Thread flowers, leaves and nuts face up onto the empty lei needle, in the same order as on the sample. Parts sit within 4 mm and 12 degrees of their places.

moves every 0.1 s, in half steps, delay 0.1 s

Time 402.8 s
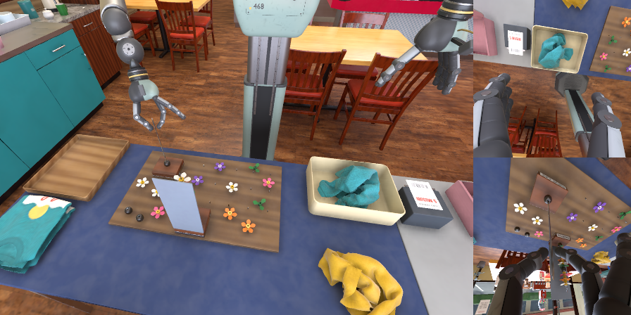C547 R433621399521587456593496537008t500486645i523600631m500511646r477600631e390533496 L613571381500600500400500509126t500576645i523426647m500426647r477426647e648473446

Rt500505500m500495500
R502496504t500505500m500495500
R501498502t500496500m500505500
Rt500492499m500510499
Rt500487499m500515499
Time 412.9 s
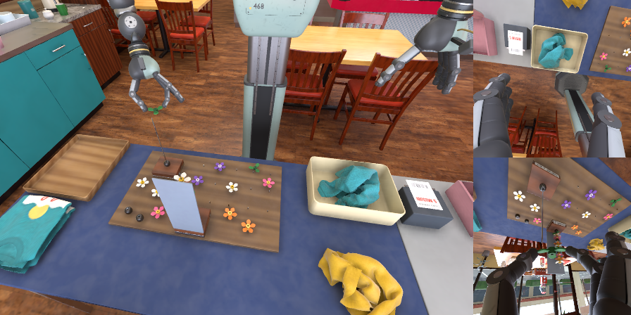C547 R434602405522582447593498536044t500468645i523587640m500529646r477587641e391528511 L613570381500600499400500509126t500576645i523426647m500426647r477426647e648473446

R492506482
R506506484
R506502493
hold
hold
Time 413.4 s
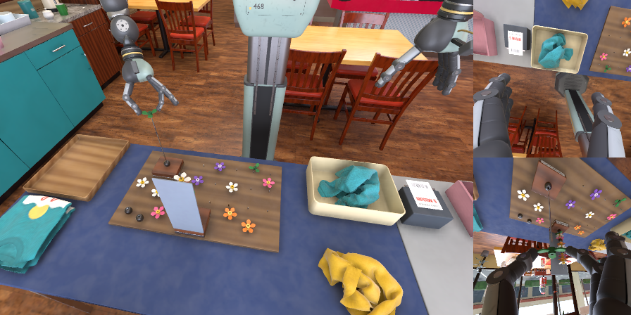C547 R431603401523582447593498537044t500468645i523587640m500529646r477587641e391529510 L613571381500600500400500509126t500576645i523426647m500426647r477426647e648473446

hold
hold
hold
R502498499
R503498501
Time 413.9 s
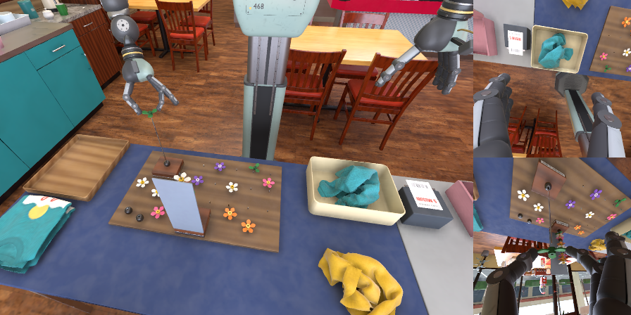C547 R431603401523582447593498537044t500468645i523587640m500529646r477587641e391529510 L613571381500600500400500509126t500576645i523426647m500426647r477426647e648473446

hold
hold
hold
hold
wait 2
R503506501
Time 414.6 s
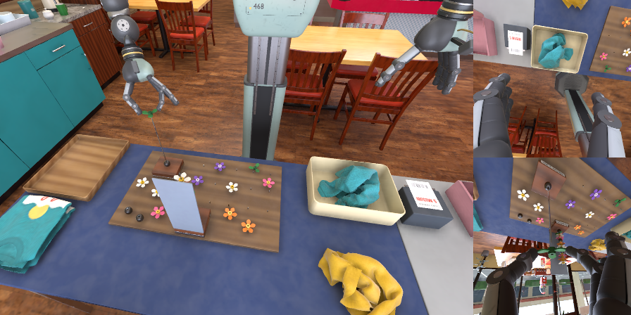C547 R431603401523582447593498537044t500468645i523587640m500529646r477587641e391529510 L613571381500600500400500509126t500576645i523426647m500426647r477426647e648473446

R503514501
R501516502
R502516504
R502518504
R501528502
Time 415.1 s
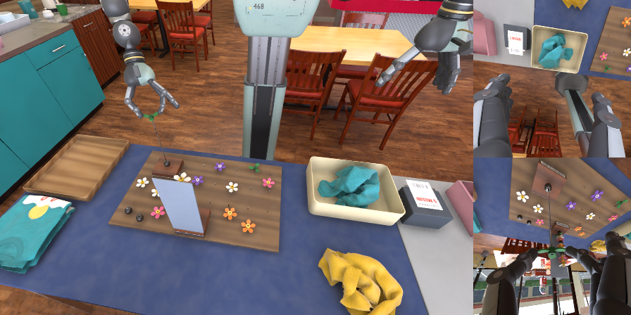C547 R432607401523582447593498537044t500468645i523587640m500529646r477587641e391529509 L613571381500600500400500509126t500576645i523426647m500426647r477426647e648473446

R501548502
R501572502
R502584504
R499584503
R500588504
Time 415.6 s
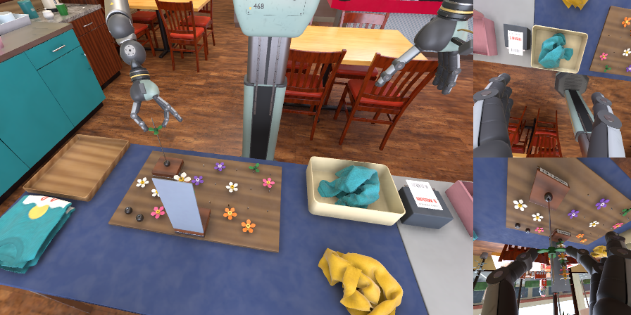C547 R432623401523582447593498537044t500468645i523587640m500529646r477587641e390531504 L613571381500600499400500509126t500576645i523426647m500426647r477426647e648473446

R502586504
R502586504
R501584502
R501576502
R502566504
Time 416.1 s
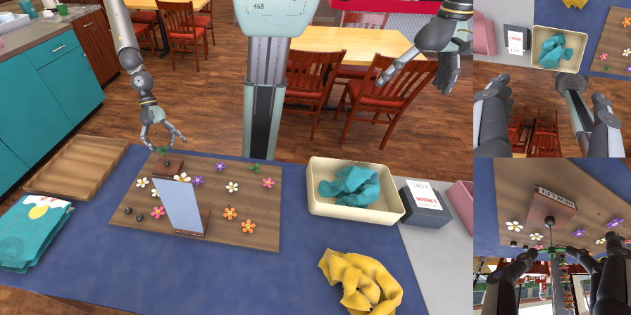C547 R432647401523582447593498537044t500468645i523587640m500529646r477587641e390538493 L613571381500600499400500509126t500576645i523426647m500426647r477426647e648473446

R502544504
R502526504501500502500e503510479
R501510502e501500484
R501500502
hold
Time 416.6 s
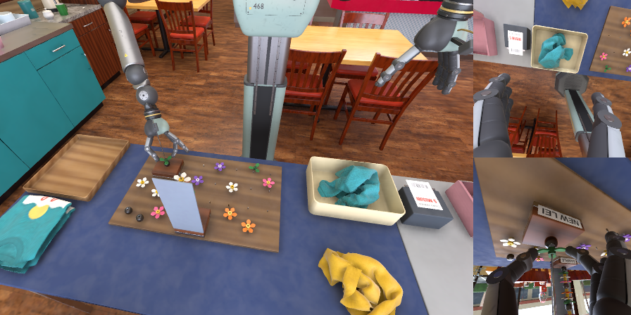C547 R432659401523582447593498537044t500468645i523587640m500529646r477587641e391543486 L613571381500600499400500509126t500576645i523426647m500426647r477426647e648473446

hold
Rt500504499m500495499
R501500502t500501500m500498500
Rt500499500m500501500
hold
